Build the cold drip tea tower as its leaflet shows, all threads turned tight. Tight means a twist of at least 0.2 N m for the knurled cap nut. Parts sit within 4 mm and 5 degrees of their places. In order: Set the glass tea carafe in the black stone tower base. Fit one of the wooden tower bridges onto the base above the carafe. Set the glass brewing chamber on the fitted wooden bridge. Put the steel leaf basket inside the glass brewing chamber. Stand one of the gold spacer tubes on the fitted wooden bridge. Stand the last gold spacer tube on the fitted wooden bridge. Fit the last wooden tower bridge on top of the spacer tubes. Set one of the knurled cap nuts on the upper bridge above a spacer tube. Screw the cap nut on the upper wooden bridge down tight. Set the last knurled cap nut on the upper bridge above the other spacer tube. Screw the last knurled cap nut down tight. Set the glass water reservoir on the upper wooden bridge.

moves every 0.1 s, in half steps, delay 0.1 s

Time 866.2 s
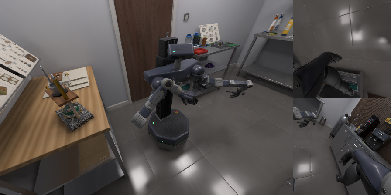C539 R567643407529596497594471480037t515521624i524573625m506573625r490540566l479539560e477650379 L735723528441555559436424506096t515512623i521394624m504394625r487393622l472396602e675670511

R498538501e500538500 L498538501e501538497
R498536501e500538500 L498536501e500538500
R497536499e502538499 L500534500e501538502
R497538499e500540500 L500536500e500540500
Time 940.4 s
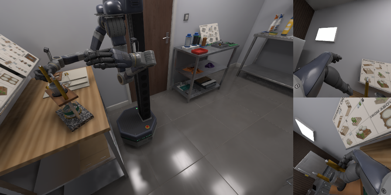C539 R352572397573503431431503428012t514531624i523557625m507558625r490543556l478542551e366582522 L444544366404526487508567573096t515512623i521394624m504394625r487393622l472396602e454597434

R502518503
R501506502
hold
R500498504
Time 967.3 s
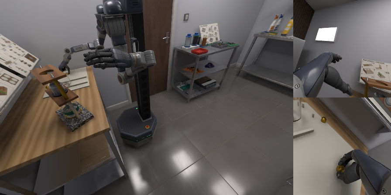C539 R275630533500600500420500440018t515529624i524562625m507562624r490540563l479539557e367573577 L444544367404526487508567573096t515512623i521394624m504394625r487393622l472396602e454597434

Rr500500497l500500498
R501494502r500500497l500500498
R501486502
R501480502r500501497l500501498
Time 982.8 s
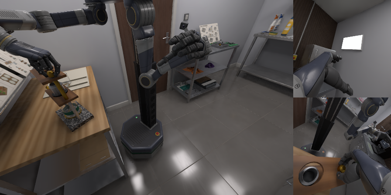C539 R388553369501600500595499531021t515528624i524563625m506565625r490540566l479539560e362510432 L509529334415526455482567572096t515512623i521394624m504394625r487393622l472396602e496583401

Rt500501500i500501500m500499500
Rt500507498i499498499m500495499r500500499l500500499
Rt501513497i499495498m500493498r500500497l500500497
R500498504500514500500t501510497m500495498
R500498504500534500500t501510497m500494498r500500497l501500497e472500528
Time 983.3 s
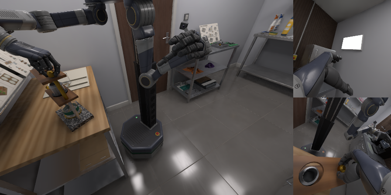C539 R388554369500600500595500530018t515530624i524562625m506565625r490540564l479539558e361510433 L509529334415526455482567572096t515512623i521394624m504394625r487393622l472396602e496583401

R500500504498560501500t501510497r500500497
R500498504498586501500t501511497r500500497l501501498
R500498504500602500500t501512497i499495499m499493498r500500497l500500498e443512589
R499500503499606498500t501514496i499494498m499492497r500500497l500500498e451496589
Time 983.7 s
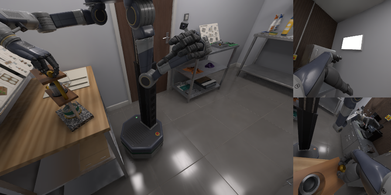C539 R389554369499600500598501478018t515531624i524562625m507566625r490540560l479540555e350512448 L509529334414526455482567572096t515512623i521394624m504394625r487393622l472396602e496582401

R499500503497600499500t501514496i499493498m499491497l500500498
R501498502497594499500r500501498l500501498e474454562
R500498500500588500500e486424543 Le500500500
R498500501500580500500l500501499
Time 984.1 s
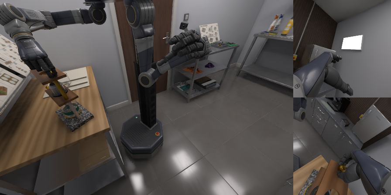C539 R389553369500600500557500418017t515532624i524561625m506566625r491541558l479540552e345502462 L509528334415526455482567572096t515512623i521394624m504394625r487393622l472396602e495582401

R498500501498576501500r499501499l500501499
R497500502498574501500
R498500504500574500500e513476478
R497500502500574500500i498493498m500491496r500502499e513510462
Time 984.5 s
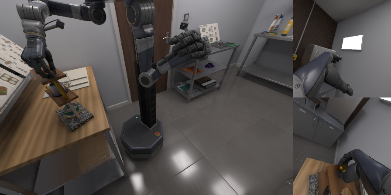C539 R390554369500600500503500400017t515532624i524562625m506566625r490542557l478541551e347491460 L509529334415526455482567572096t515512623i521394624m504394625r487393622l472396602e496582401

R497500502500582500500
R497500502501596502500
R497500502501604502500e552478416
R495500503500606500500
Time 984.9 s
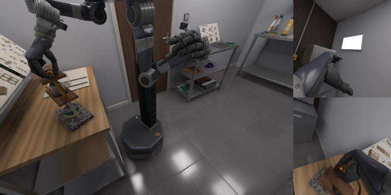C539 R390554368500600500441500419017t516531624i524562625m506565625r490543556l478541551e354489445 L509529334415526455482567572096t515512623i521394624m504394625r487393622l472396602e496582401

R496500505500606500500e563500419
R494500506501606502500
R495500508501590502500e559508439
R498498508503564501500t499515495i499494498e548494460
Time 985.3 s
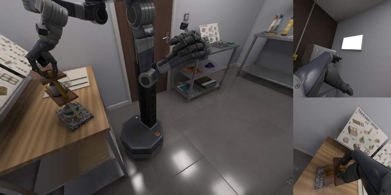C539 R389554367500600499401500486017t516531624i524561625m506564624r490543556l478541551e367490430 L509529333415526455482567572096t515512623i521394624m504394625r487393622l472396602e496582401

R498498508502538499500
R498498508500516500500
hold
hold
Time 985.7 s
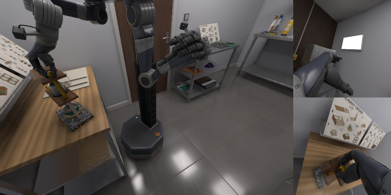C539 R389554367500600500401500511017t516530624i524561625m506564625r490543556l478541551e371490427 L509529333415526455482567572096t515512623i521394624m504394625r487393622l472396602e496582401

hold
R498500508500494500500t499508498i499497499m500496499
R498500508500486500500t500499500i500499500m500499500
R498498508502468499500t500499500i500502500m500502500e484488516
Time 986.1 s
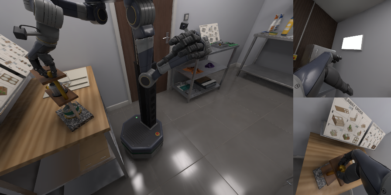C539 R389554367499600500400499507019t516529624i524561625m506564625r490543556l478541551e370489427 L509529333415526455482567572096t515512623i521394624m504394625r487393622l472396602e496582401

R500500507502446499500t499498500i500503500m500503500
R500500507500422500500t499497500i500504500m500504500e455478550
R500500504499404498500t499496500i500506500m500504500r500499502l500499501
R500498504499396498500t499496500i500506500r500497503l501497503e437490579
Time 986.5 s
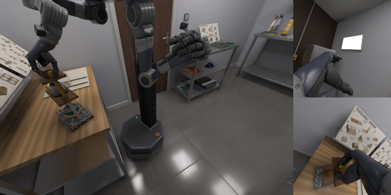C539 R388554368499600500411500454027t516525624i524566625m506568625r490543556l478541551e361486438 L509529334414526455482567572096t515512623i521394624m504394625r487393622l472396602e496582401

R502498503499394498500t499498500r500499505l500498505
R502498503500396500500r500499503e443512585
R503498505499400498500r500500502l500500502e453516579
R503496505497408499500r500501503l501500502e465514567
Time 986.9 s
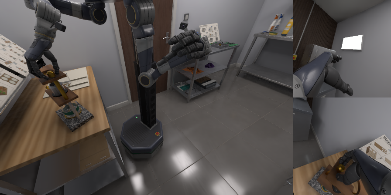C539 R388554368500600501468501405032t515523624i524570625m506570625r490541561l478539556e350487455 L509529334415526455482567572096t515512623i521394624m504394625r487393622l472396602e496582401

R502496503497418499500r500501504
R501496502497424499500m500501501r500500502l501500502
R501496502498426497500r500500502l500500502
R501498502499426498500r500499501e490552503
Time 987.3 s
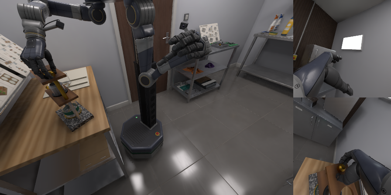C539 R389554368500600501526501404032t515523624i524570625m506571626r490542564l479539558e345496462 L509529334415526455482567572096t515512623i521394624m504394625r487393622l472396602e496582401

R499498503498424501500
R501498502498418501500r500499501
R502498503500412500500e515552451
R501500502500404500500
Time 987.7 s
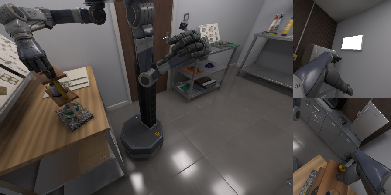C539 R388554369500600500577500437033t515523624i524570625m506571626r490540566l479539559e346508457 L509529334415526455482567572096t515512623i521394624m504394625r487393622l472396602e496582401

R501498502500398500500e542514417
R501500502500398500500 Le497496502
R501498502498402501500
R502498503498422501500
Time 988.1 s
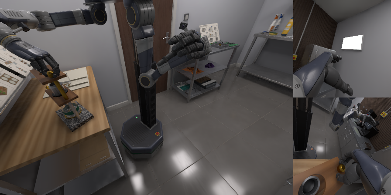C539 R389553368501600500600499508033t515523624i524570625m506571626r490540566l479539559e357509438 L509529333415526455482567572096t515512623i521394624m504394625r487393622l472396602e496582401

R500498504501448502500
R498498504501474502500
hold
hold
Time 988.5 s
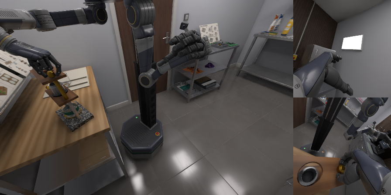C539 R389553368501600500595499532033t515523624i524570625m506571626r490540566l479539559e362509431 L509529334415526455482567572096t515512623i521394624m504394625r487393622l472396602e496582401

hold
Rt500505500i500497501m500495500
R502498503i500496501m500494500
Rt500505500i500495500m500494500
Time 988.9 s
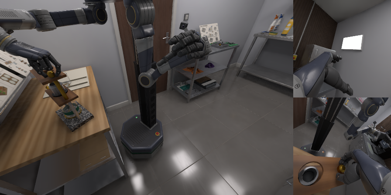C539 R389553368501600500595499532026t515526624i524568626m506567626r490540566l479539559e362508431 L509529334415526455482567572096t515512623i521394624m504394625r487393622l472396602e496582401

Rt500505500i500493500m500494500
Rt499500500i500493500m500494500
Ri500494499m500499499
Rt500505499i499497499m500497498
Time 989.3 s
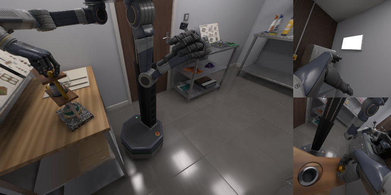C539 R389553369501600500595499532021t515527625i524562626m506563626r490540566l479539559e362508431 L509529334415526455482567572096t515512623i521394624m504394625r487393622l472396602e496582401

Rt501513497i499496498m500494497r500500498l500500499
Rt501516496i499495498m500493497r500500497l501500497
Rt501514496i499494498
R499498503498504501500m500492497r500500497l501501497
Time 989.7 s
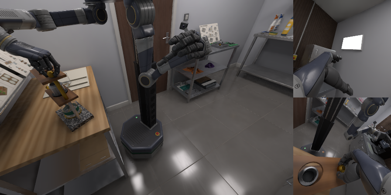C539 R389553368501600500595499532018t515529624i524562625m506564626r490540563l479539557e362508431 L509529334415526455482567572096t515512623i521394624m504394625r487393622l472396602e496582401

R500498504498522501500r500500497
R500498504500544500500t501512497r500500497l500501498e465506539
R499500503500572500500r500500497l500500498
R499500503500594500500l500500498e440508584
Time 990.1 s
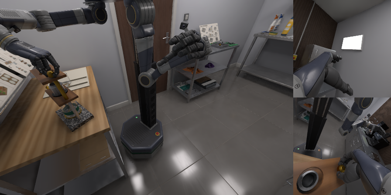C539 R389554368500600500600500499018t515529624i524562625m506564626r490540560l479540554e355510440 L509529334415526455482567572096t515512623i521394624m504394625r487393622l472396602e495581401

R498498504500604500500t501514496i499493498m500491497r500501497l500501498e443494592
R498500504500604500500t501516495l500501498 Le503506498
R499498503497598499500t501517495i498491497m499489496
R499498503497592499500r499501499l500501499e481436558
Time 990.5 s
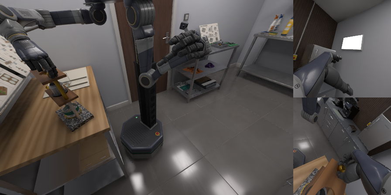C539 R389553368500600500571500430018t515530624i525561625m506564626r491541557l479541551e346506458 L509529334415526455482567572096t515512623i521394624m504394625r487393622l472396602e496582401

R498500504500582500500
R498500504500574500500r499501499e510414513
R498500504498570501500
R498500504500568500500e523434489
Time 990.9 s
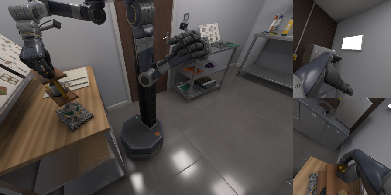C539 R389554368500600499520499402017t515530624i524561625m505564626r490542556l478542551e347487462 L509529334415526455482567572096t515512623i521394624m504394625r487393622l472396602e496582401

R498500504501568502500e516478476
R498500504501570502500e514502464
R498500504501580502500
R498500504501594502500
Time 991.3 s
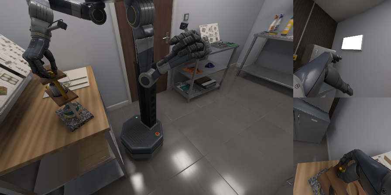C539 R389554368500600500466500406017t516530624i524561625m505564626r490542556l478542551e351484455 L509529334415526455482567572096t515512623i521394624m504394625r487393622l472396602e496582401

R498500504500602500500e554482419
R498500504500606500500
R496500505501606502500e565504417
R497500506501606502500t501515495i498492497m500491496r500501500
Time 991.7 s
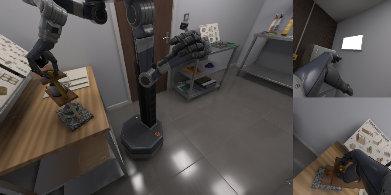C539 R389554368500600500409500458017t516530624i524561625m505563626r490542556l478542551e363482437 L509529334415526455482567572096t515512623i521394624m504394625r487393622l472396602e496582401

R499500505500590500500t501517494m500490496e553520441
R499500505500564500500
R500498507500536500500
R500498507500514500500t499512497i499495499m500493498
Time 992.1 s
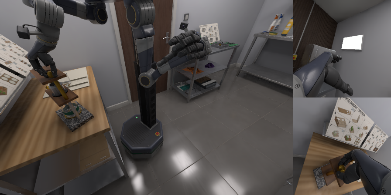C539 R389554368500600500400500509017t516529624i524561625m506563625r490543556l478542551e371486427 L509529333415526455482567572096t515512623i521394624m504394625r487393622l472396602e496582401

Rt499513497
Rt499515496i499493498m500492497
Rt499517495i499492498
Rt499509498i499496499m500496498
R501500506500494500500t500499500i499500500m500500501
R501500506500478500500t500498500i500502500m500501500
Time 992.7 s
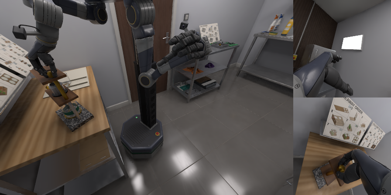C539 R389554368500600500400500510018t516529625i524561626m506563626r490543556l478542551e372486427 L509529333415526455482567572096t515512623i521394624m504394625r487393622l472396602e496582401

R500500504500456500500t500497500i500503500m500503500e478484525
R499498505500432500500t499497500i500504500m500504500
R500498504500412500500t499495500i500507500m500507500r500499502l500499501e450480557
R499498503500402500500t499497500r500500504l501497503
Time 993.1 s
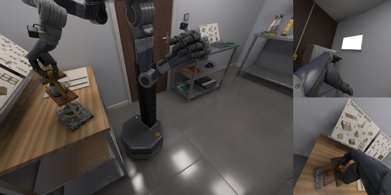C539 R389554368499600500404500471026t516525625i524566626m506567626r490543556l478542551e364482436 L509529334414526455482567572096t515512623i521394624m504394625r487393622l472396602e496582401

R499498503499398498500m500502499r500499504l500499504e438496580
R500498504499398498500t499500500r500497504l500499503
R502498503499402498500r500498504l500500502e448516577
R501498502499408498500m501500500r500498503l500500503
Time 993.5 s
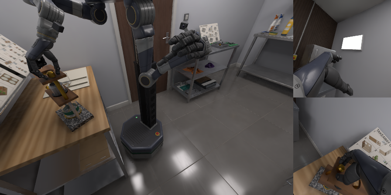C539 R389554369500600501451501413033t515523625i524571626m506570625r490540562l478540555e352483453 L509529334414526455482567572096t515512623i521394624m504394625r487393622l472396602e496582401

R501498502497418499500r500500502
R501498502497424499500r500500502l501500502e472542540
R499498503499426498500l501500502
R498496501499426498500r500501502
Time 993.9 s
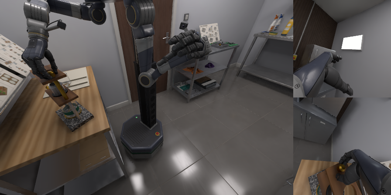C539 R389554368500600500512500401033t515523625i524571626m507570625r490540565l478540558e346492462 L509529334415526455482567572096t515512623i521394624m504394625r487393622l472396602e496582401

R498498501498426501500
R499500503498422501500l500499501
R502500503500416500500
R502500503500408500500
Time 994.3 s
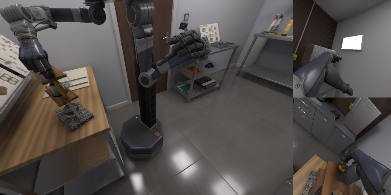C539 R388554369500600500564500423033t515523625i524571626m507570625r490540566l478539560e345508458 L509529334415526455482567572096t515512623i521394624m504394625r487393622l472396602e496582401

R501500502500402500500e535526426
R501500502500398500500
R501498502498396501500e560488404
R501498502499408503500
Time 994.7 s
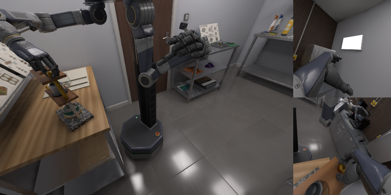C539 R388554369501600500599499488033t515523625i524571626m507570625r490540566l478539560e355511441 L509529334415526455482567572096t515512623i521394624m504394625r487393622l472396602e496582401

R501498502499434503500
R500498504501460502500
hold
hold
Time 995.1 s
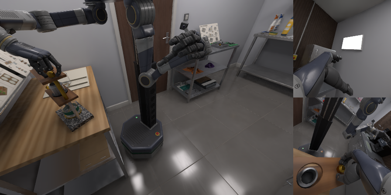C539 R389554368501600500595499531033t515523625i524571626m507570625r490540566l478539560e362509431 L509529333415526455482567572096t515512623i521394624m504394625r487393622l472396602e496582401

hold
hold
Rt500506500i500494500m500495500
hold
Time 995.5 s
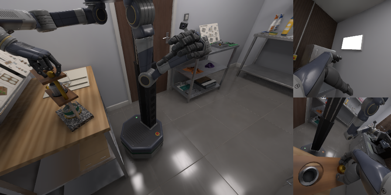C539 R388554369501600500595499531032t515523625i524571626m507570625r490540566l478539560e362509431 L509529334415526455482567572096t515512623i521394624m504394625r487393622l472396602e496582401

Rt500506500i500493500m500495500
Rt500505500i500493500m500495500
Rt500500499i500493500m500499500
Rt500503499i499497499m500498499
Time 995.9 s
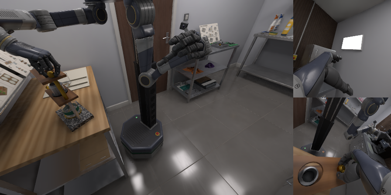C539 R389554368500600500595499531020t515528625i525562626m507565626r490540566l478539560e362509431 L509529334415526455482567572096t515512623i521394624m504394625r487393622l472396602e496582401

Rt501510497i498496498m499495498r500500498l501501498
R499500503t501515496i498494497m499493497r500500497
R499498503500508500500r500500497l501501497
R501498502498528501500t501512497i499493498r500500497
